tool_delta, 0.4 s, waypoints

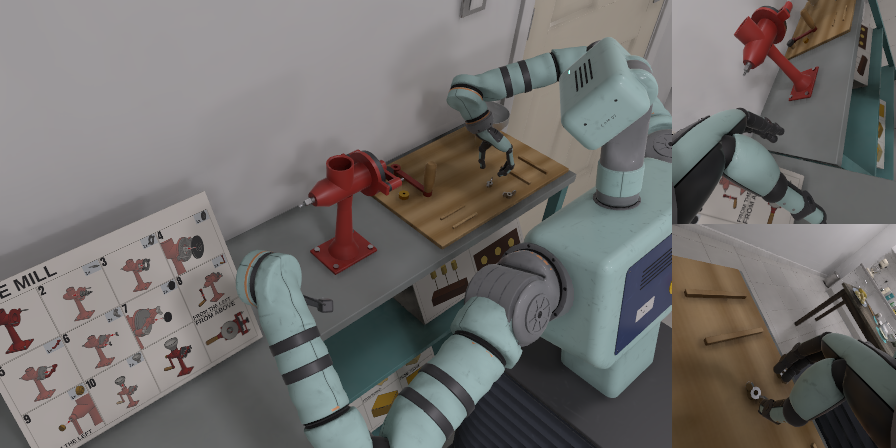R 377 893 1206, -5 100 0, 89 4 -46, 31, tips 13 17 104, 20 61 106, 5 61 105. L -73 796 679, 0 100 0, -1 0 -100, 81, tips 13 10 103, 18 -89 104, 3 -89 105. Base. Camera 1779, 0 67 75, 100 0 0

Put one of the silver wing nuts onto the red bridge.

R501501504495503504499t500500500 L500500500 B501499500
